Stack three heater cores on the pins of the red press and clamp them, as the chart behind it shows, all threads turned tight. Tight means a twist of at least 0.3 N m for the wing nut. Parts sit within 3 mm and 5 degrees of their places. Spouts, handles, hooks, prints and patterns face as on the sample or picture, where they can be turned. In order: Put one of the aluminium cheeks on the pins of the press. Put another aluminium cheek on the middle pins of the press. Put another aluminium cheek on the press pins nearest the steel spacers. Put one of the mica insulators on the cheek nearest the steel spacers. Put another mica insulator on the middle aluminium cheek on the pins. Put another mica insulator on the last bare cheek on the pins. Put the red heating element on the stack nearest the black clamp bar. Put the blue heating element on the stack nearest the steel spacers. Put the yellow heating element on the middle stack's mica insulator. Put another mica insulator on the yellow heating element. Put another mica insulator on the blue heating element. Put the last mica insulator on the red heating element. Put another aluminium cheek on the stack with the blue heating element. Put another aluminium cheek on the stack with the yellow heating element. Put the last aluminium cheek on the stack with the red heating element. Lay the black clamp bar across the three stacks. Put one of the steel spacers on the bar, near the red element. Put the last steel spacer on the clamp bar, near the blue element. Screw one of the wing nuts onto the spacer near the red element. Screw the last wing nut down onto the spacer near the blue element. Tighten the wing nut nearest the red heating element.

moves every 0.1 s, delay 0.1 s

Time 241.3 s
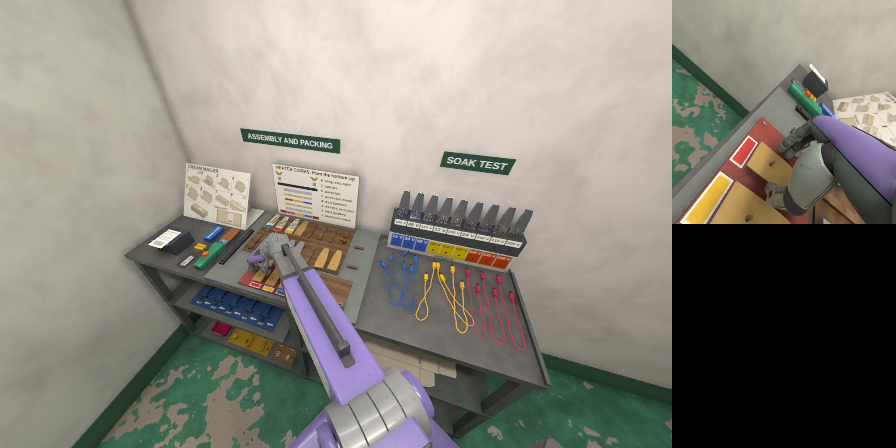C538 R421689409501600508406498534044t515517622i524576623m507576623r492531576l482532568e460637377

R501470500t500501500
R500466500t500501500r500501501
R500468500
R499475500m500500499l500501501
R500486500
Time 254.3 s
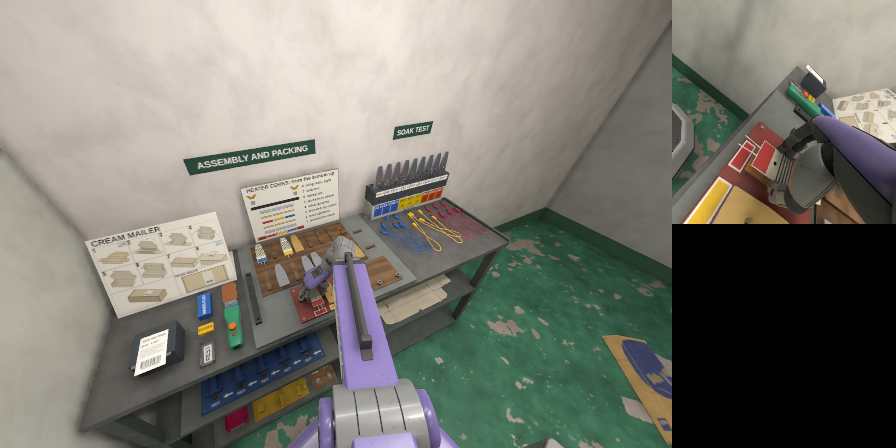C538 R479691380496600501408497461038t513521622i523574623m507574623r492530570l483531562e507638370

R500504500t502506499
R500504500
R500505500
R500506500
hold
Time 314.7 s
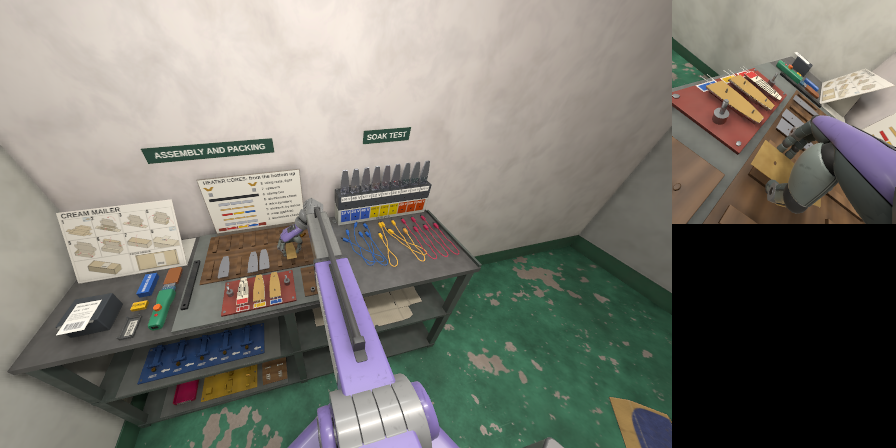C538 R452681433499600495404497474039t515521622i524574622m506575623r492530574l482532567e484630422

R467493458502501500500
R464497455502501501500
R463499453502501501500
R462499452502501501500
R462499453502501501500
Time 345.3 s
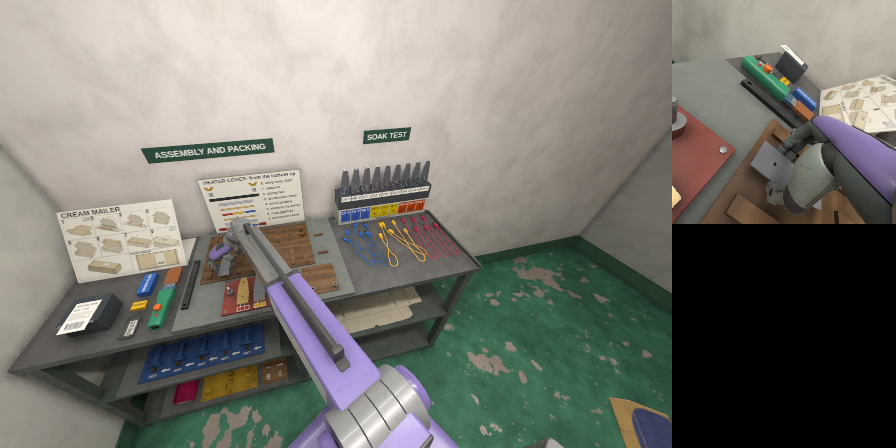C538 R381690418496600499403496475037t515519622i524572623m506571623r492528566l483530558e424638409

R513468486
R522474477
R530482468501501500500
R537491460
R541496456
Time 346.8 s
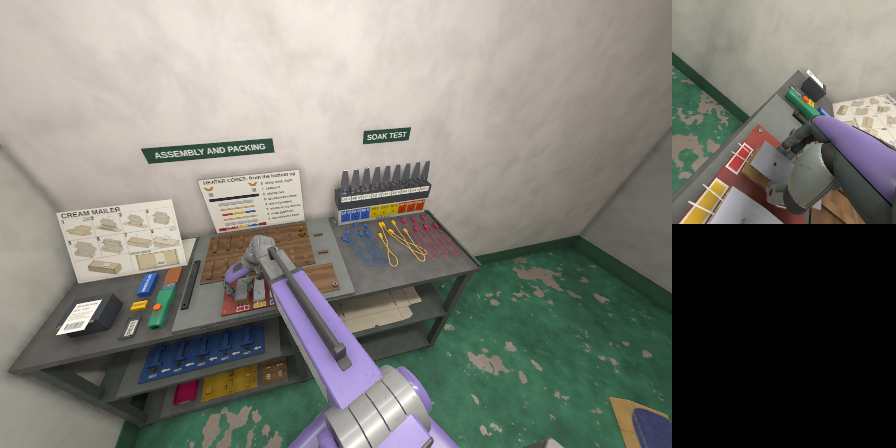C538 R411685386496600502403496476037t515519622i524572623m506571623r492528564l483531556e453633374

hold
hold
hold
R500501500
R500503500
R500504499
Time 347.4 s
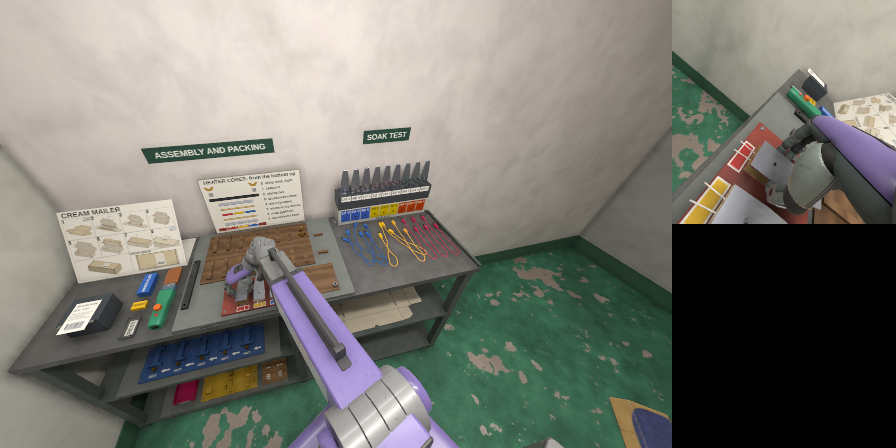C538 R411687386496600502403496476037t515519622i524572623m506571623r492528564l483531556e453635374

R501503499
R501502500
R501503500
R501504500
R501504500
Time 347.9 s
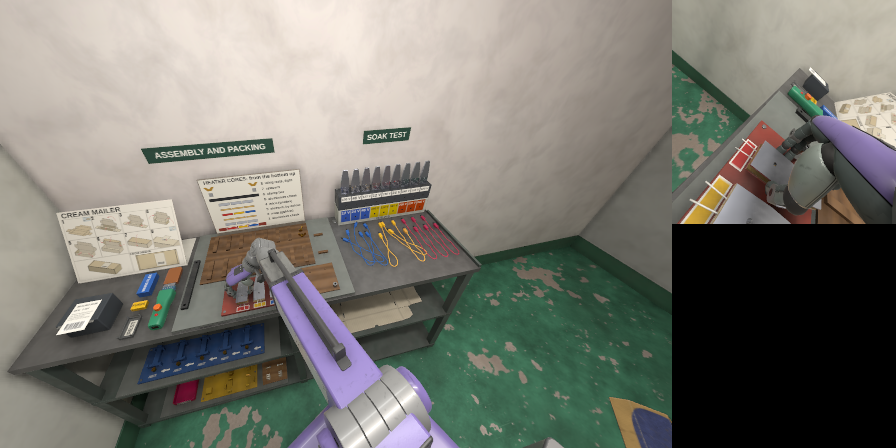C538 R411689386496600502403496476037t515519622i524572623m506571623r492528564l483531556e453636374

R501502500
hold
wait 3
R500500500
R500501500
hold
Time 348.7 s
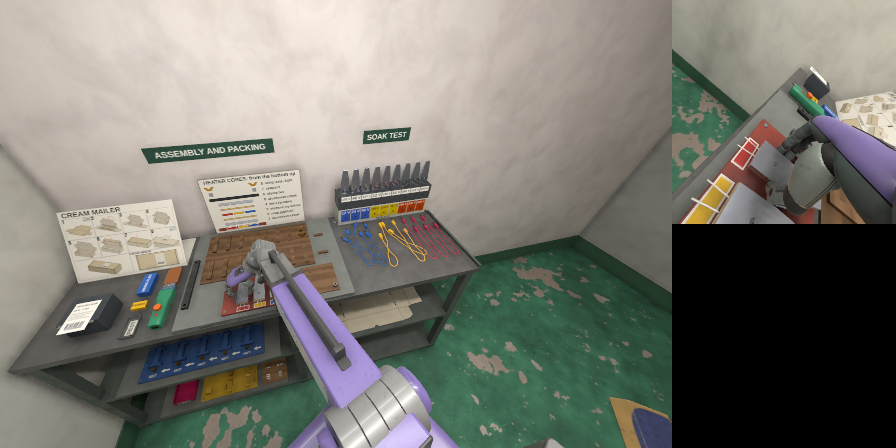C539 R409693384496600502403496475037t515519622i524571623m506571623r492528564l483531556e451640373

hold
Rt500510498m500496499r500501498
hold
Rt500508499i500497500r500500499
R502500500t500503500i500499500m500499500r500499500
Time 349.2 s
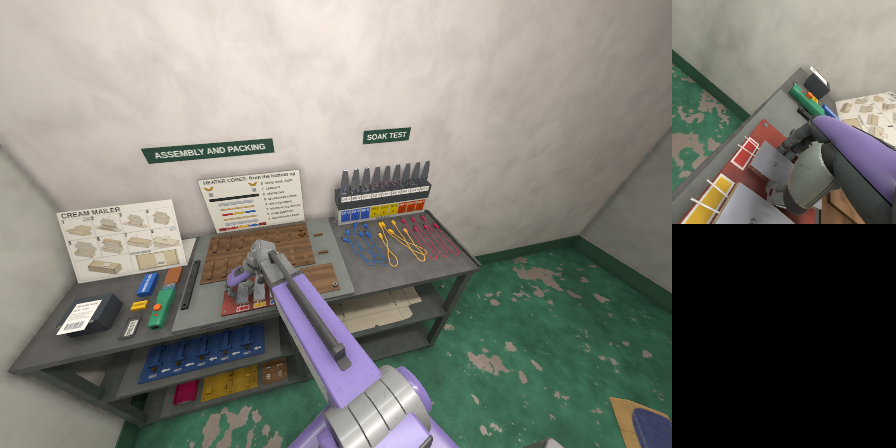C539 R409693384496600502403496475037t515519622i524572623m507571623r492529564l483531556e451640373

Rt500499500i500501500m499500500
R502500501m500501500
R502498501t500499500i500501500
R501492500t500499500i500501500m500501500
R501484500t500497500i500503500m500503500
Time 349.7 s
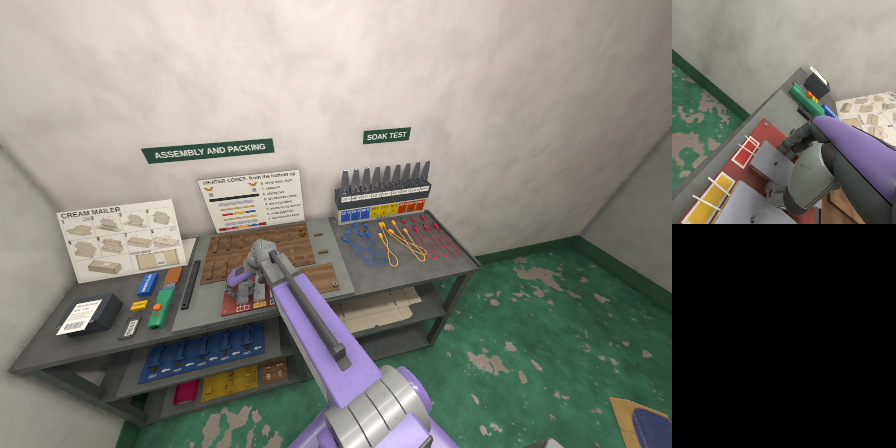C538 R411690386496600502403496476041t515518622i524574623m506573623r492528564l483531556e453637374

R501478500t500498500
R501477500t501500500i500503500m500504500r500500503l500500505
R497479500t500501500r499502507l499500506
R492482502t500503500i500497500m500496500r499504513l499501513
R480487506t500506500i500495500r499503510
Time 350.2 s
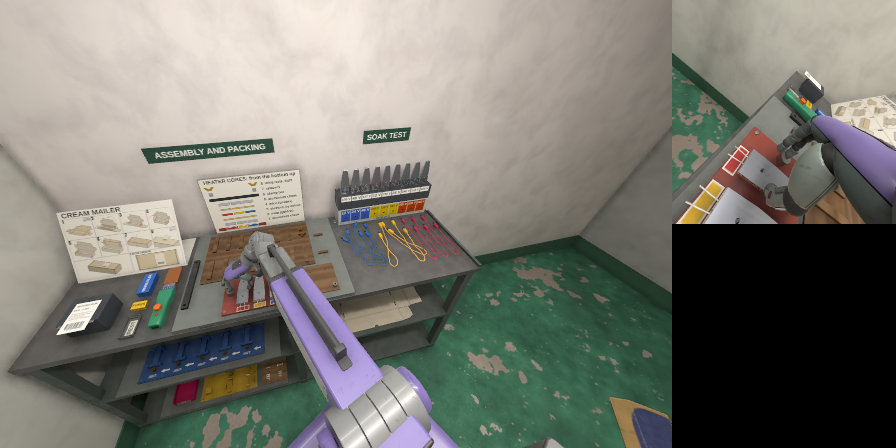C539 R408684384496600502403496475046t515517622i524577623m506578623r492529570l482531561e451633373

R467492510
R454497514t500501500i500499500
R446499517t500505499i500496500m500496499r500500499l501500500
R442502518t500501500i500499500m500499500r500500499l501501501
R441505518500500500500t500501500
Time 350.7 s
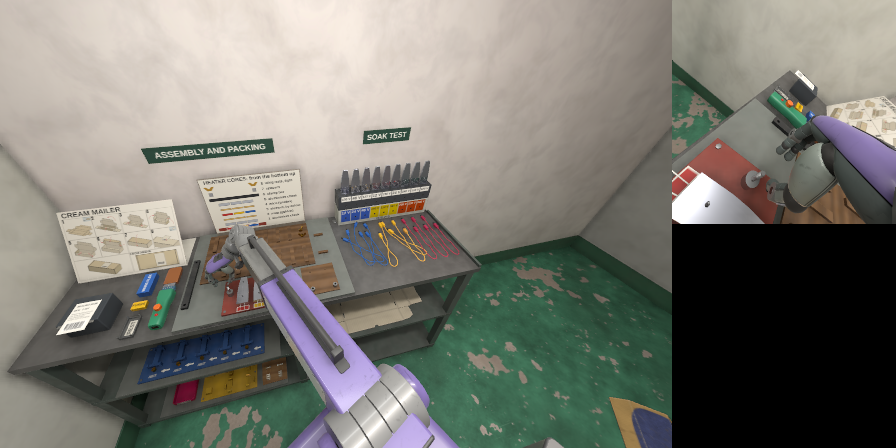C538 R391678392496600502403497476033t515523622i524571623m506571623r491531578l482532570e437627381

R441509518500500499500m500501500
R442511517499501499500i500501500l500500501
R444511517499501499500
R447511516500501499500
R457511513500500499500
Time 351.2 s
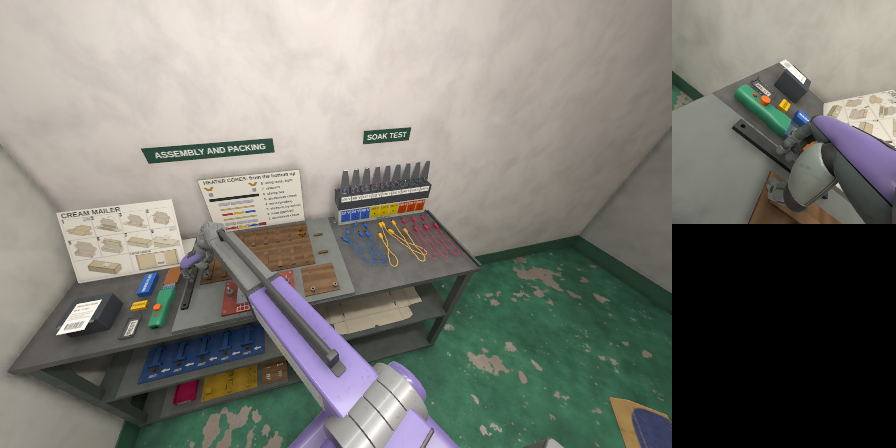C538 R361683402499600500403499477034t515523622i524572623m506572623r491532578l482532570e405631394

R468511509
R483511505500500500500
R494510502
R500507500
R502503500
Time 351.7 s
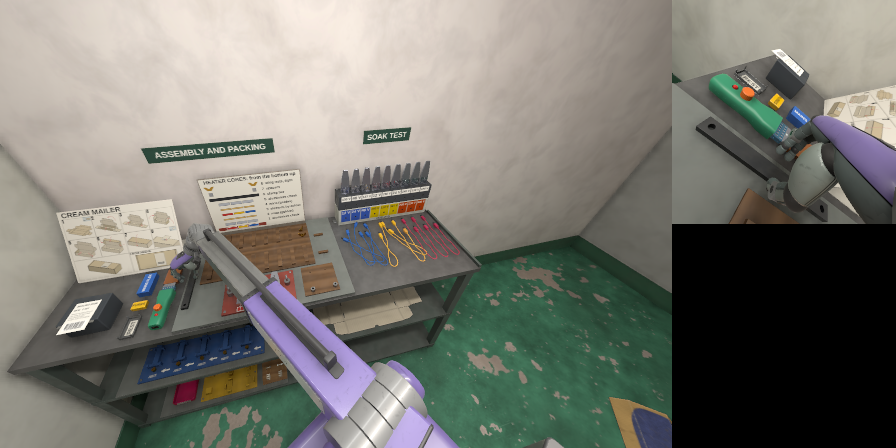C538 R352689404500600500403500477034t515523622i524572623m506572623r491532578l482532570e396636397

R502501500
hold
R501500500
hold
hold
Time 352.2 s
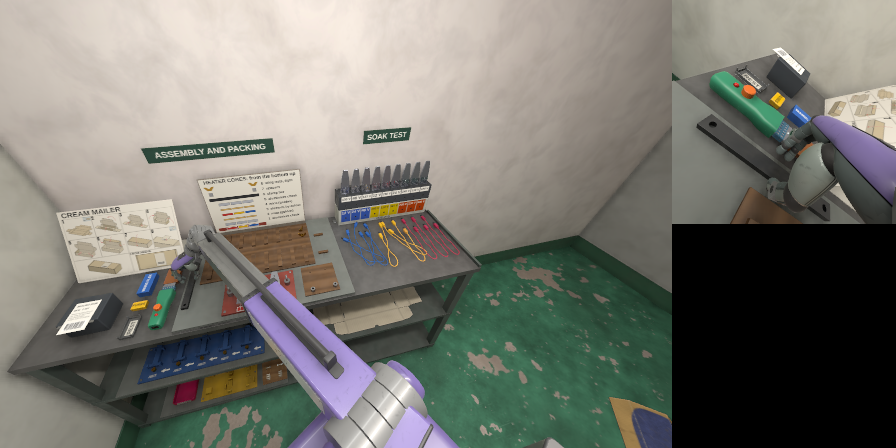C538 R352690405500600500403500477034t515523622i524572623m506572623r491532578l482532570e396636397

hold
hold
hold
R501498500
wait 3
R501504500
R501510500t500502500i500497500m500498500
R500513500t500505500i500494500m500495500
R500511500i500494500m500495500
R501506499t500504500i500494500m500495500
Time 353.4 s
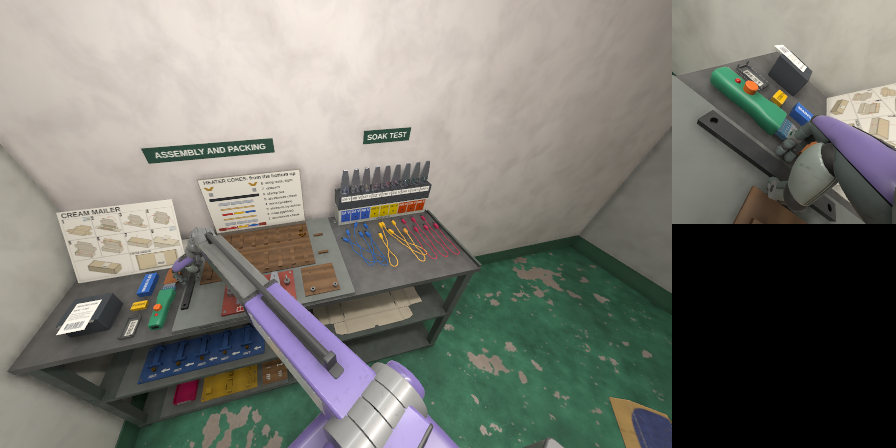C538 R352693405500600500403500477027t515526622i524568623m506568623r491532578l482532570e396640397

Rt500504500i500494499m500495500
Rt500504500i500499500m500495500
R501499500t500504499i499497499m500498499
Rt501514495i499492498m500494497r500499497l501500498
Rt502523491i498487497m499489495r500499496l502499496
Rt503526489i498486496m499487494r500499496
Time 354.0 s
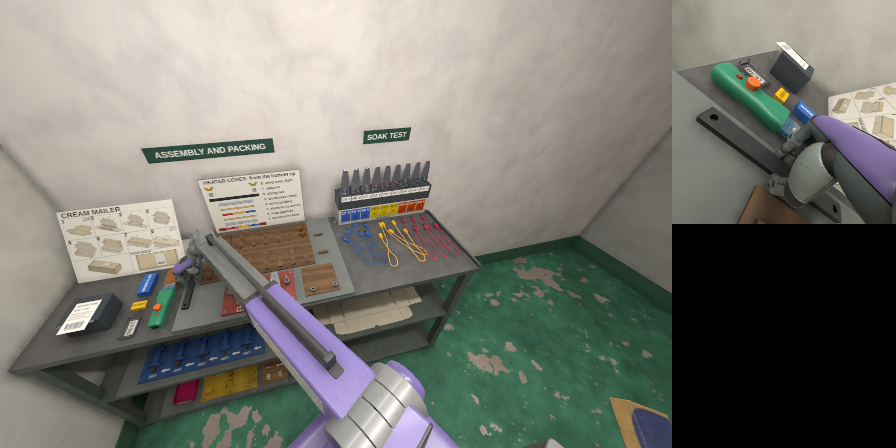C538 R352695404500600500403500477019t515529622i524563623m507564623r491531577l482532569e396641397

Rt503526489i498485496r500499496l502499496
Rm499487495r500499496l501499496
Rr500499496l501499496
Rr500499496l501500496
Rr500499496l501500497
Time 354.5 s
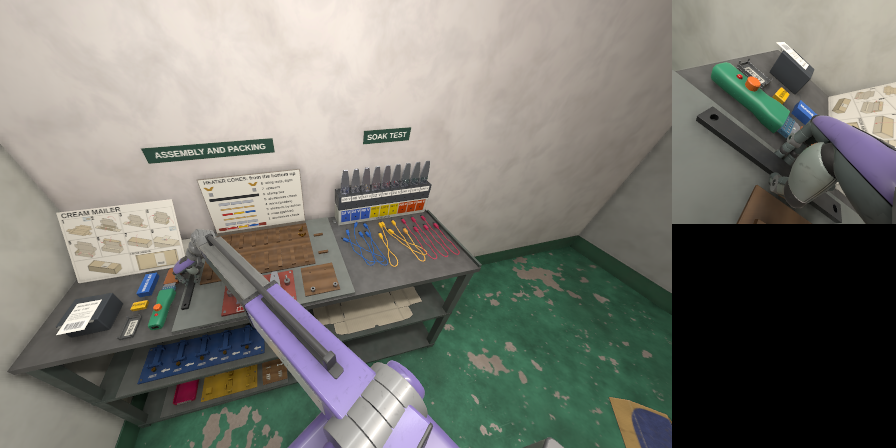C538 R352695404500600500403500477018t515530622i524563623m506563623r491530572l483530563e396641397

Rr500499496l501500497
R501497500r500499496
R501493500r500500496l500501498
R501490500
R501486500r500500496
R502483500
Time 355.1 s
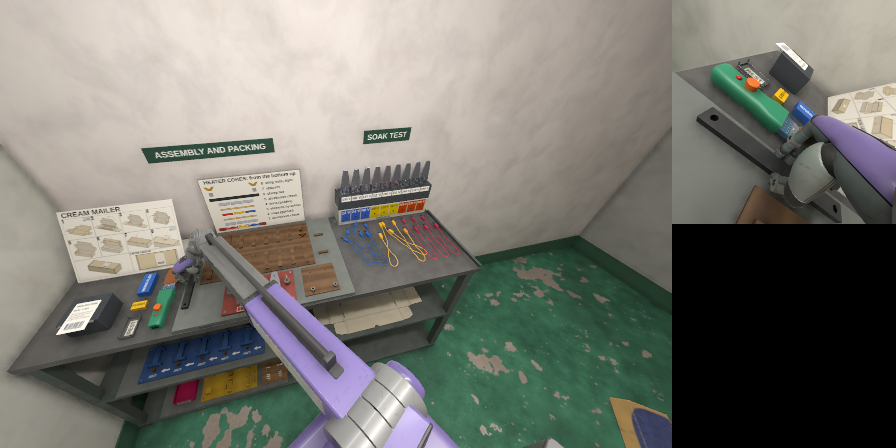C538 R352693404500600500403500477018t515530622i524563623m506563623r492529566l483531557e396639397

R502478500
R503473500500502500500
R506468499500503500500
R510468498500505500500
R514473498500507500500
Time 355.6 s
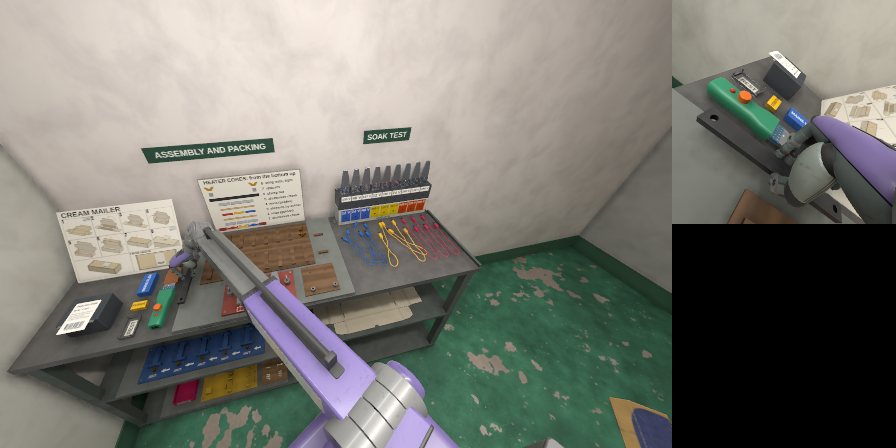C538 R353682404500600500402500479018t515530622i524563623m506563623r492528565l483531557e398629395

R518481498500510500500
R521488498500513500500
R526493497500515500500
R530495496500518500500
R533496496500520500500
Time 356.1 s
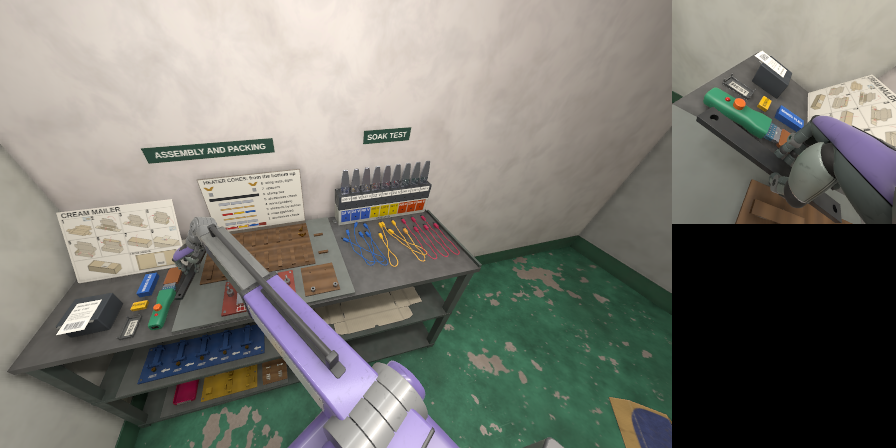C538 R361676403500600500400500496018t515530622i524563623m506563623r492528565l483531557e406625390

R536496496500521500500
R537496496500521500500
R537496496500522500500
R536496495500522500500
R535496495501521500500
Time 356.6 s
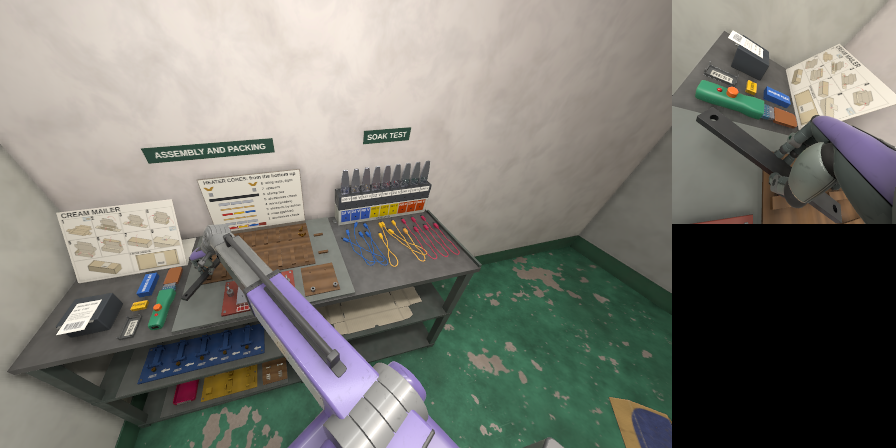C538 R378675401500600500405500531018t515530622i524563623m506563623r492528565l483531557e423624378

R536496496501521499500
R536496496500522499500
R536496496500522500500
R536496496500522500500
R537497496500521499500
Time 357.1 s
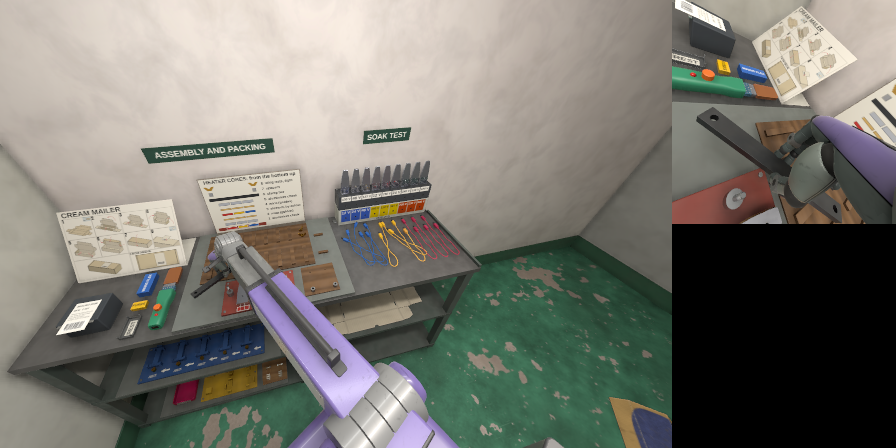C538 R396674399499600500424499566018t515530622i524563623m505563623r492528565l483531557e438623364

R537497496500521499500
R536496496500522500500
R535496496500521500500
R534496496500520499500
R531497496500518499500
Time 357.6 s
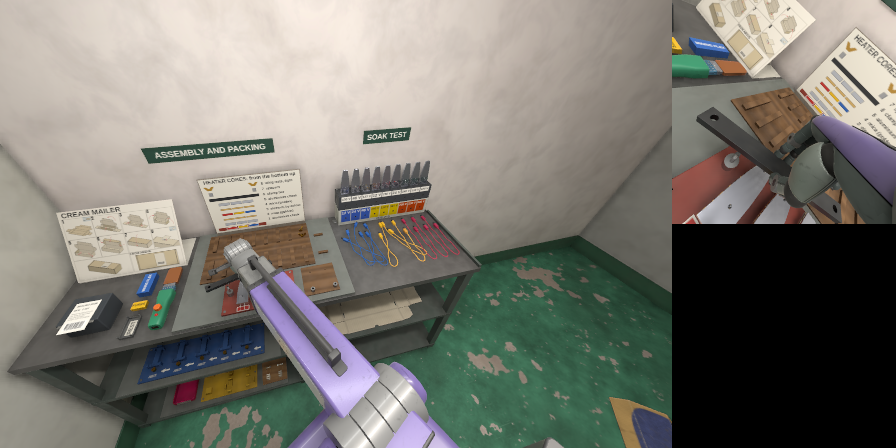C538 R411674397499600500449499586018t515530622i524563623m505563623r492528565l483531557e446623356

R527497496500516499500
R523499497500514499500
R518500498500511499500
R512502498500508500500
R508503499500504500500
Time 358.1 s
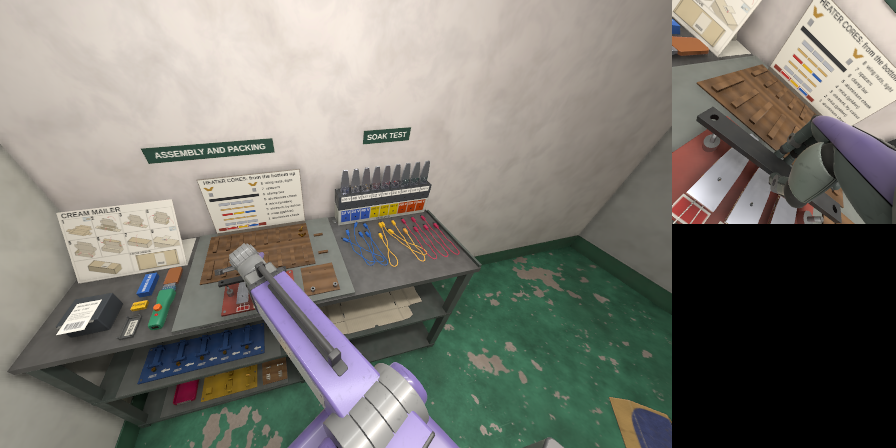C538 R423674396500600500473500596018t515530622i524563623m505563623r492528565l483531557e451623351

R504504499
R502504500
R501504500
R501503500
hold
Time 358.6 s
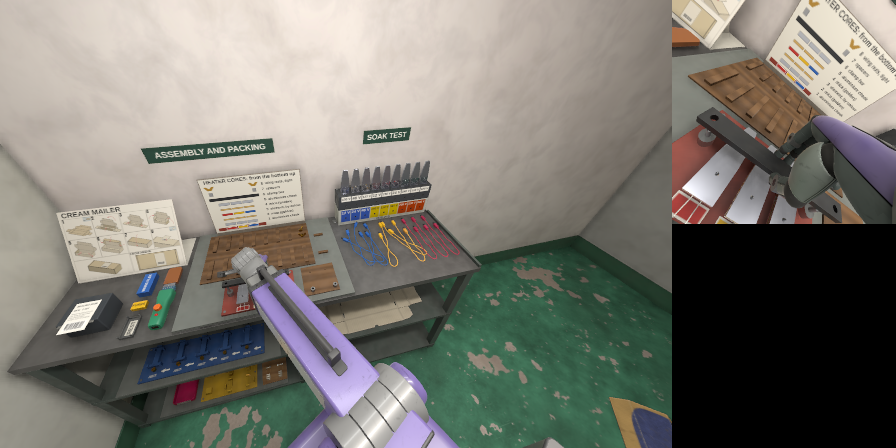C538 R425677396500600500477500597018t515530622i524563623m505563623r492528565l483531557e452625350

hold
hold
R501499500
R501501500
R501502500
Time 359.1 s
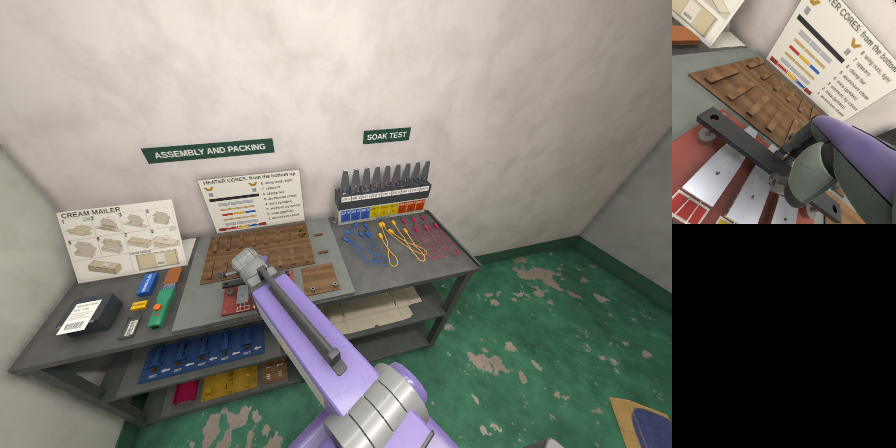C538 R425678396500600500476500597018t515530622i524563623m505563623r492528565l483531557e452626350

R501502500
R501501500
R501501500
hold
hold
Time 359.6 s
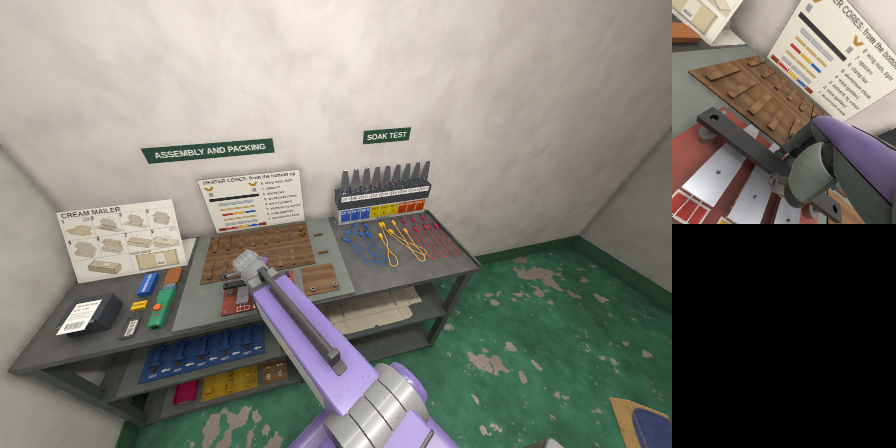C538 R425680396500600500476500597018t515530622i524563623m505563623r492528565l483531557e452628350

hold
R501501500
R501504500
R501507500
R501506499
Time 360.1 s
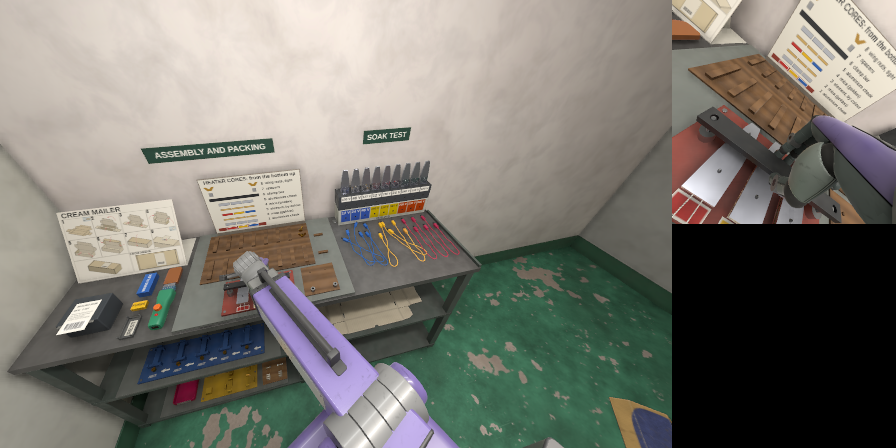C538 R425682396500600500477500597018t515530622i524563623m505563623r492528565l483531557e452629351

R501503499t502526489i497484496m500487494
hold
hold
R501500501
hold
R501500500
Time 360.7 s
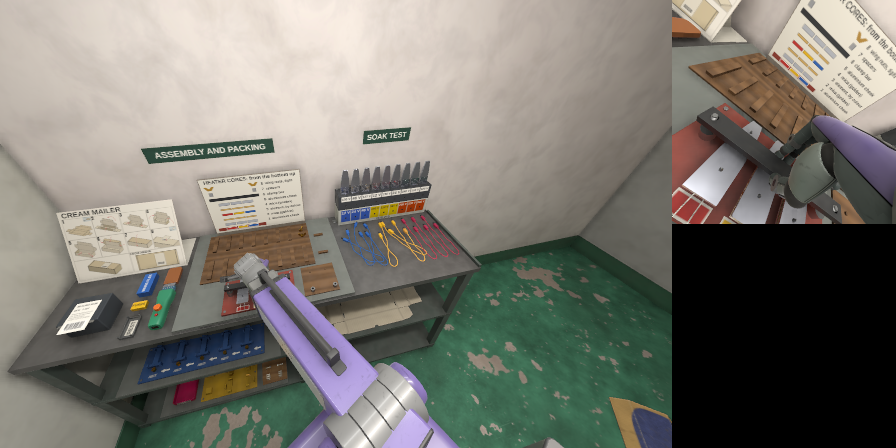C539 R423686394500600500476500597018t515529622i523562623m506562622r492528565l483531557e450633349

R500500498
R501500498
R502500499
R501499500
R499497501
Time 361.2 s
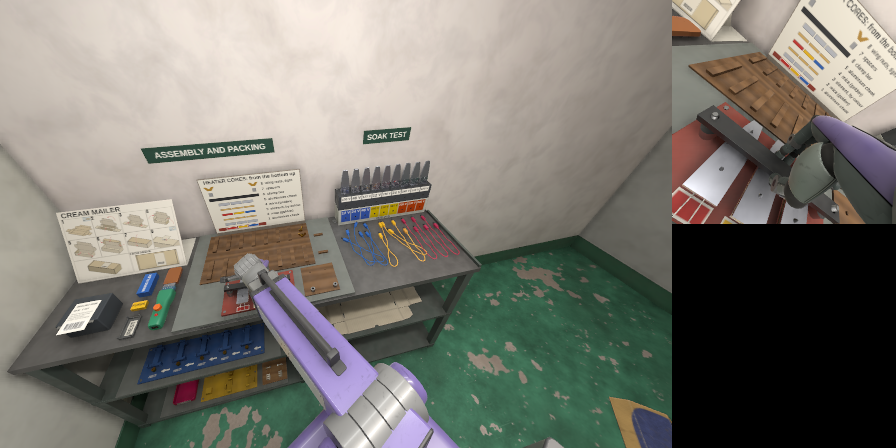C538 R425684396500600500477500597018t515529622i523562623m506563623r492528565l483531557e452631350

R500497500
hold
R502498499
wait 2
R501497500
hold
R501499500
R501503499
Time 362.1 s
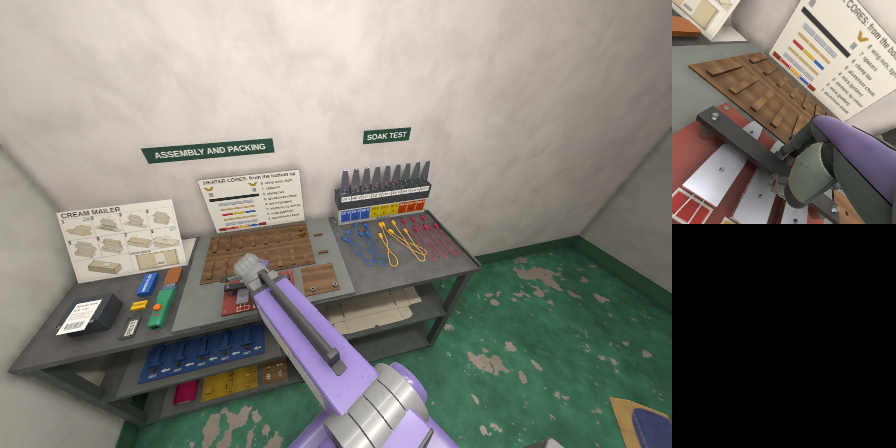C538 R425684396500600500477500597018t515529622i523562623m506563622r492528565l483531557e452631351

R501506499
R501507499
R501506500
hold
Ri498486496m500489495
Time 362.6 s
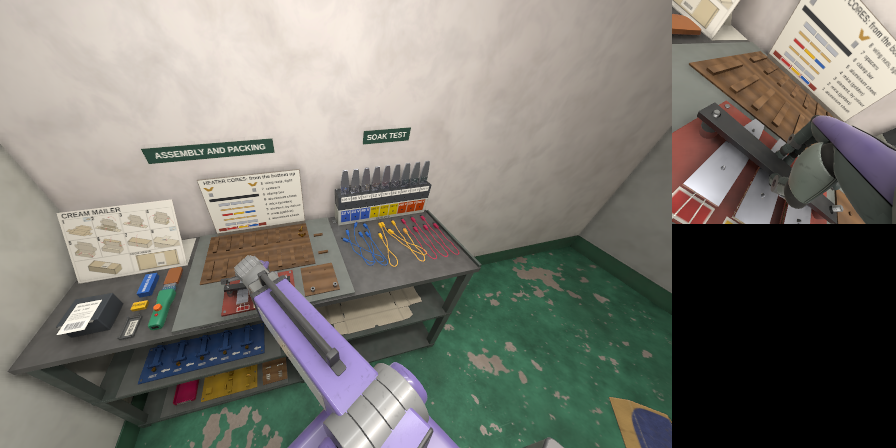C539 R423689394500600501476499597018t515529622i523562623m506562622r492528565l483531557e450635349

hold
hold
R502505501
hold
R501505500
R500501498
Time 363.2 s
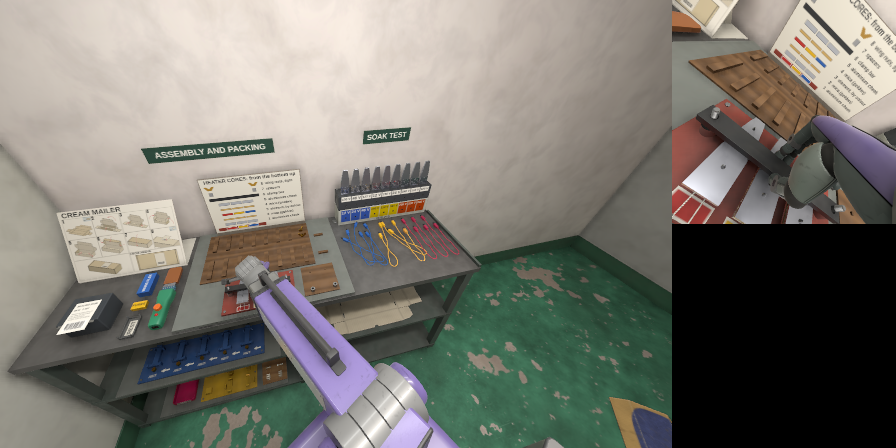C539 R423690394500600500476500597018t515529622i523562623m507562622r492528565l483531557e450636350

R501498497
R502497498
R501497500
R499497501
R500498500
Rt503528488m499489496
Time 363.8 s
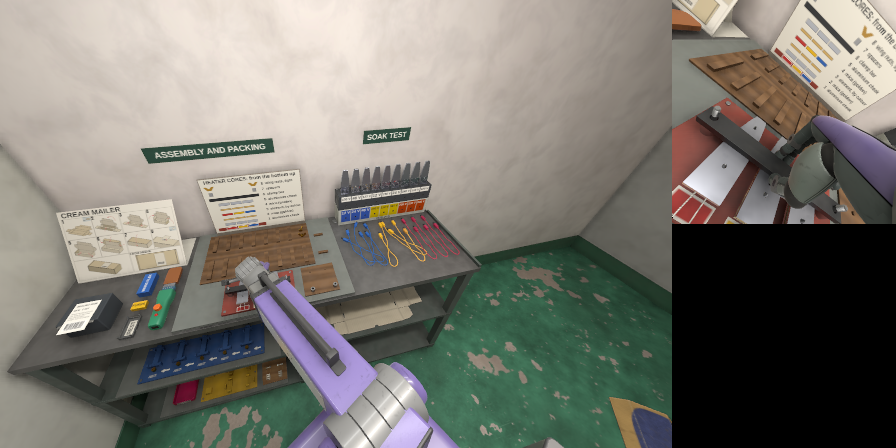C538 R425687396500600500477500597018t515529622i523562623m507562622r492528565l483531557e451633351

R502498499
hold
hold
R501499500t501515495i499493498m499495498r500500499
Rt499500500i500499500m500500499r500500501l500500501
R501498499t500499500i500501500m500501500r499500500l499500500
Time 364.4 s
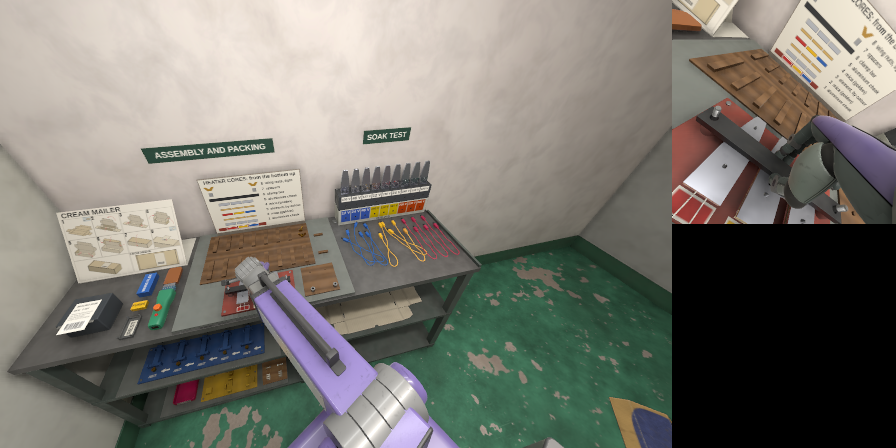C538 R425687396500600500477500597018t515529622i523562623m507563623r492528565l483531557e451634351

Rr500500499l501500500
Rt500500499i500501500m500501500r500500499l501500500
R501499500t500499500
Rt500495500i500505500m500505500r500500501l500500501
Rt500494500i500510499m500507500r500500504l499501505
Rt500497500i500507500r500502509l500500505
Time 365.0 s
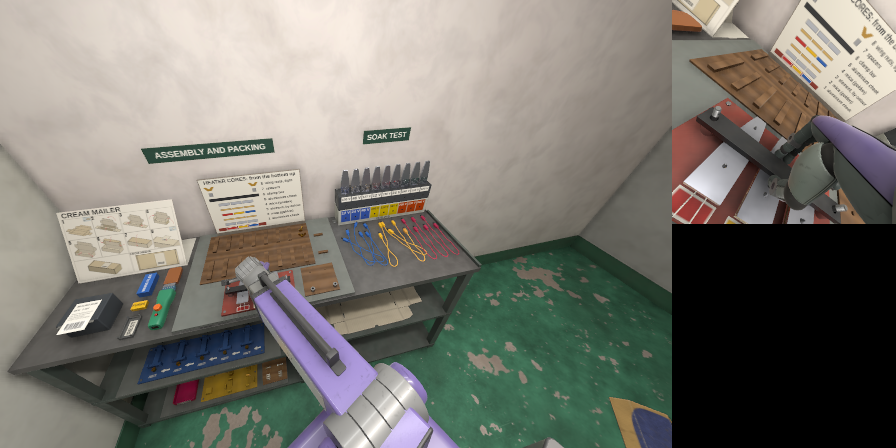C539 R423690394500600500475500597028t515524622i523567623m507568623r492528566l483531557e450637349

Ri500503499m499503500l500501509
Rt500501500r499502507l500501507
Rl499501507
R501495500r500501503l500500504
R501487500l500500503
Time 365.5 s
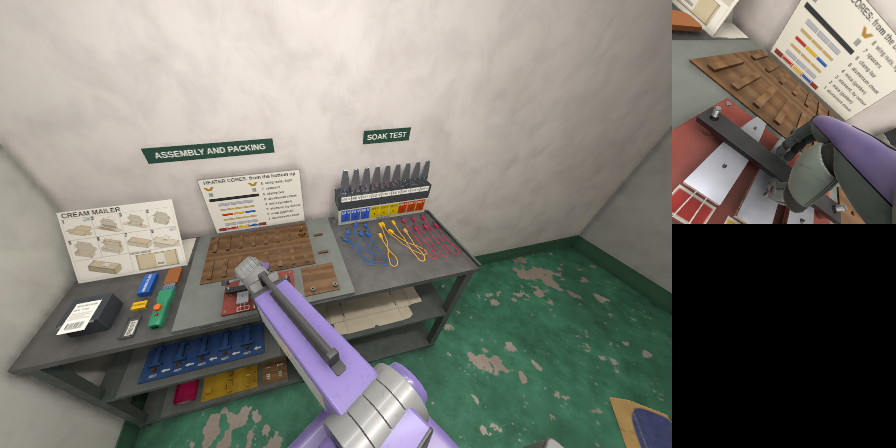C539 R423690394500600500475500597034t515523622i523572623m506572623r491531576l482532567e450637349

R501485500500495500500t500503500i500499500m500497500l500501502
R501490500500486500500t500504500i500498500m500496500
R501496500499475500500
R501499500499465500500t500502500i500498500l500500501
R501499500500459501500i500498500
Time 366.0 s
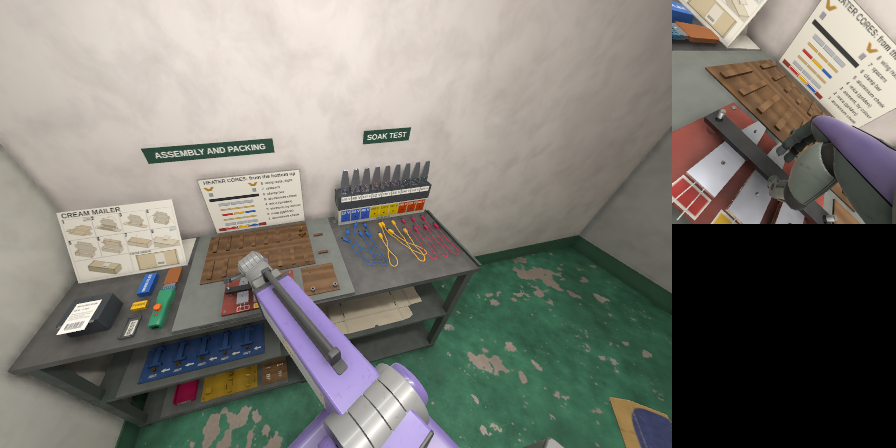C539 R423686394500600500460500592028t515526622i523570623m506568623r492531578l482533570e453633351

R501499500500457501500
R501499500500461501500t500503499i500501500m500499499
R500499501500466501500t501509498i500499500m500496499r500499497l501500498
R505499500500475501500t500500501m500500501r499500500l501500500
R513499500500484501500t500501500i501500500m500499500
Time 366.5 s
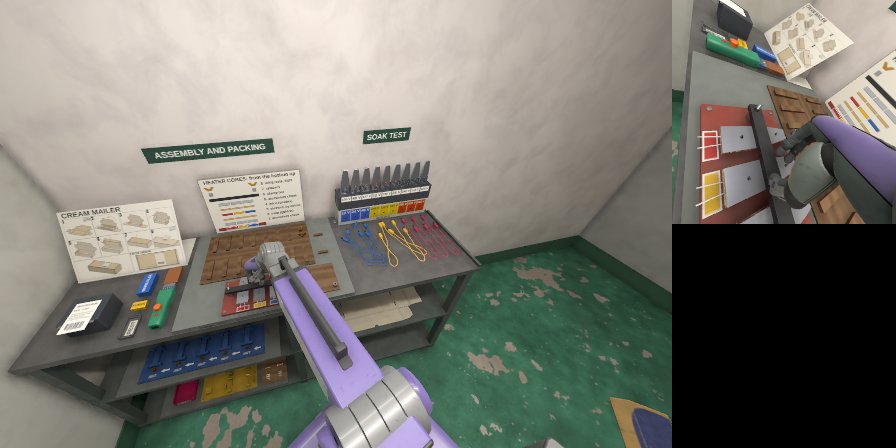C539 R423686394500600500411500545020t516532621i523569623m506566622r492531577l482532569e463633364

R525498499499488500500t499495501i500499501m500502501r500500501
R536496499499488500500m500501500l500500501
R545495499500485500500i500499500
R552495498500482500500t500499500
R556494498500481500500
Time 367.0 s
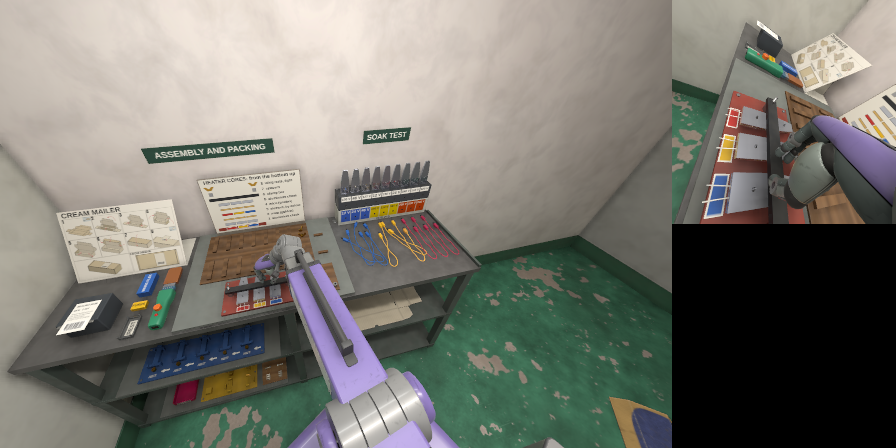C538 R438681395500600500404500526025t515528622i523568623m506567623r491531579l482532570e476629368

R557494498499481500500
R557494499499480499500
R557495499500480499500
R553498499500482499500
R545504499499485499500
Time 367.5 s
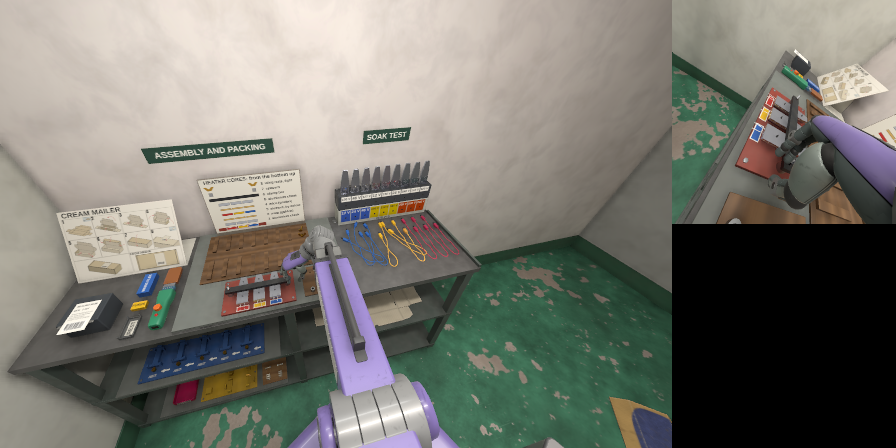C539 R462682393499600501400499493025t515527622i524568623m506567623r491531579l482532570e495630374

R533511499499489499500
R521516500499493499500
R510517500500496499500
R504515500
R501510499
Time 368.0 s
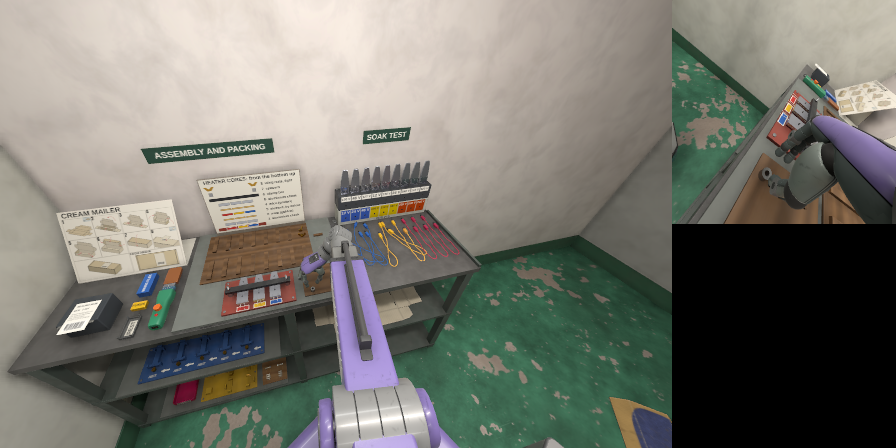C539 R476688393499600500403499476025t515527622i524568623m506567623r491531579l482532570e506636378

R501505499
R500502500
R500501500
R500501500
hold
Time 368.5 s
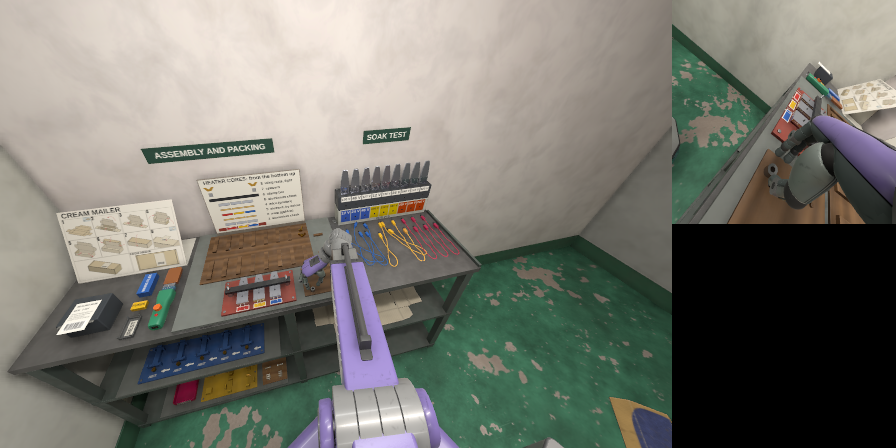C539 R477690393499600500403500476025t515527622i524568623m506567623r491531579l482532570e505637378

hold
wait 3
R499500499
hold
hold
hold
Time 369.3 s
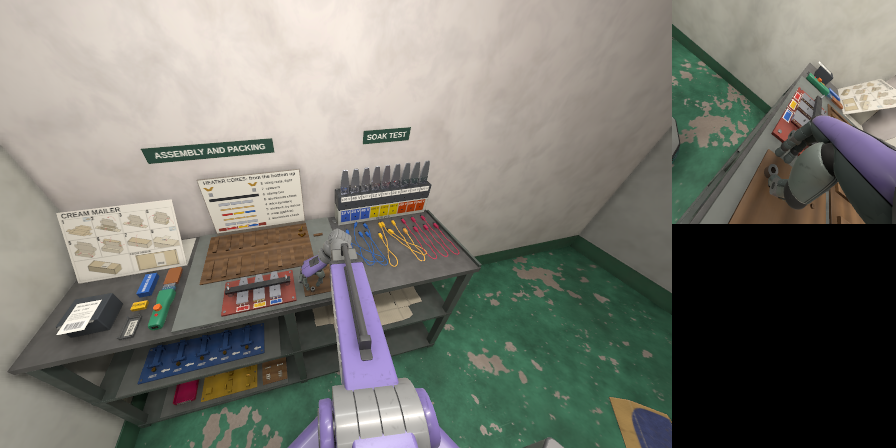C539 R476691392500600500403500476025t515527622i524568623m506567623r491531579l482532570e505637378

R501506500
R500511500t500502500i500498500m500499500
R500514500t500505500i500495500m500495500
R500512500i500494500
Rt500504500i500494499m500495500
Rt500504500i500495499m500495500
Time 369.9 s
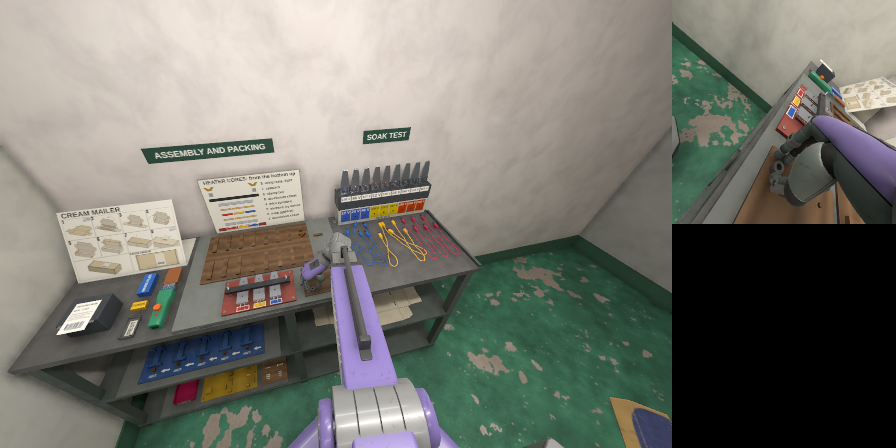C538 R479692394500600500403500477017t515531622i524563623m506564623r491531579l482532570e507638379

R500500500t500504500m500495500
Rt500499500m500495500
Rt500501500i500504501m500499500
Rt500506498i499502500m500498499r500500498l501500499
Rt501512496i499499500m500497498r500499496l501499497
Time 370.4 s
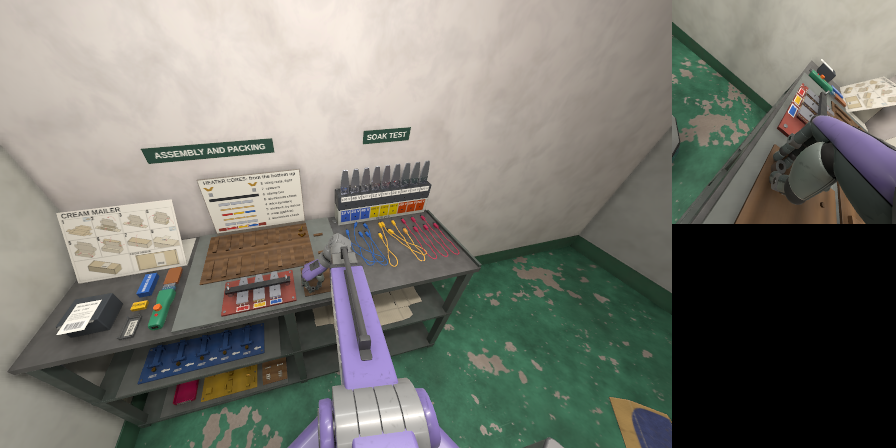C539 R476696393500600500403500476012t515532622i524560622m506559623r491531579l482532570e505642378

Rt501509497l502499496
Rt500505498r500499496l502499496
Rm500495498r500499496l501499496
Rr500499496l501500497
Rr500499496l501500497
